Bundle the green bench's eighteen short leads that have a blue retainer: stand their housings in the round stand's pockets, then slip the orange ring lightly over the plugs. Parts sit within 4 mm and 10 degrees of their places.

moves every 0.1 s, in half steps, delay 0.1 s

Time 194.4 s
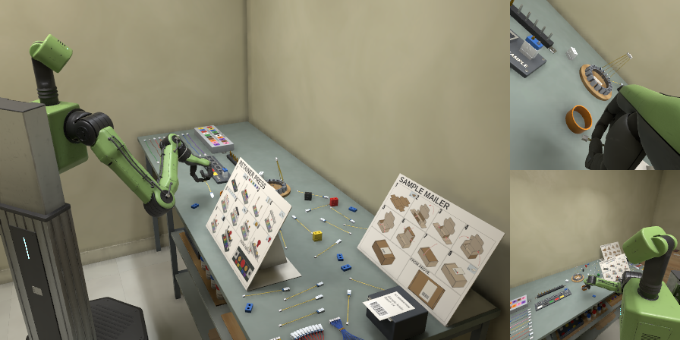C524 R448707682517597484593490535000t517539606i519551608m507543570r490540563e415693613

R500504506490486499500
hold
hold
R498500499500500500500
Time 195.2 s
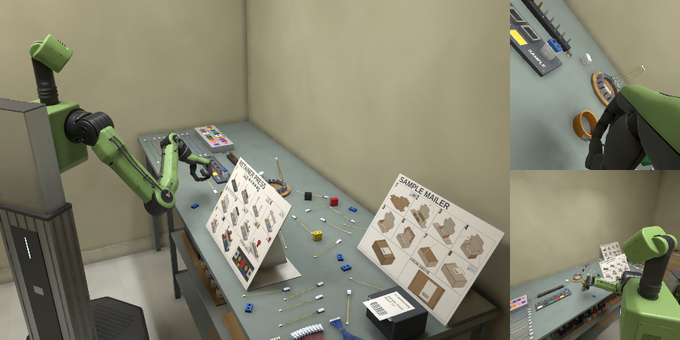C524 R447707687519596480588492546000t517539606i519551608m507543570r490540563e415694617

B538501539
R501502507 B546501548
B552502557
B556502565
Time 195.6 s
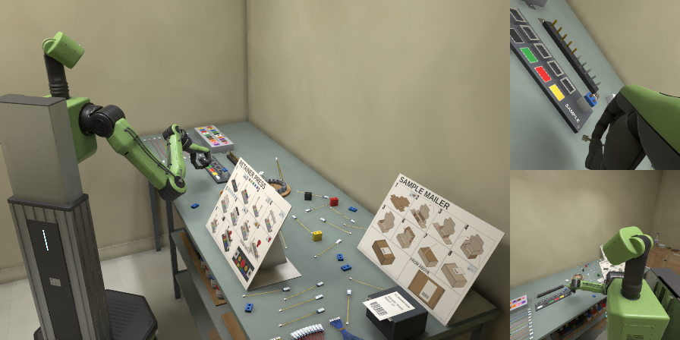C524 R443707723522596484580492559000t517539606i519551608m507543570r490540563e421694645

B557502568
B555502567
B551502564
B544501556
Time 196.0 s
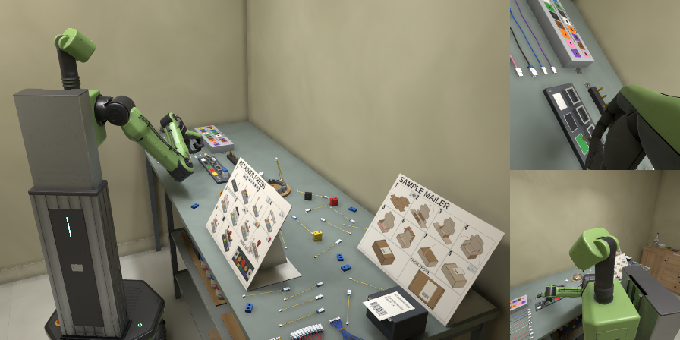C524 R428708771525596488566492575000t517539606i519551608m507543570r490540563e423694689

B535500545
B525500533
B514499519
R500498494
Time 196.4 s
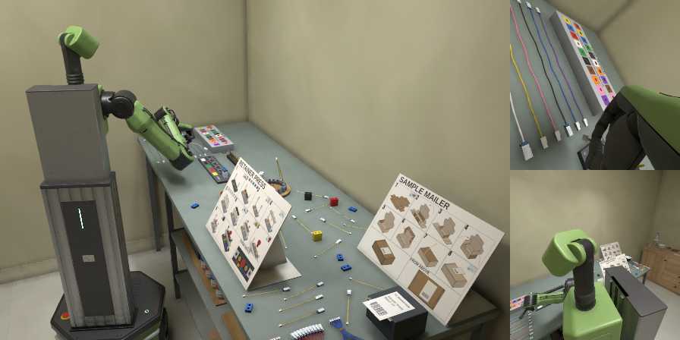C524 R415708797526596491557492582000t517539606i519551608m507543570r490540563e419694719

hold
R502498496
hold
hold
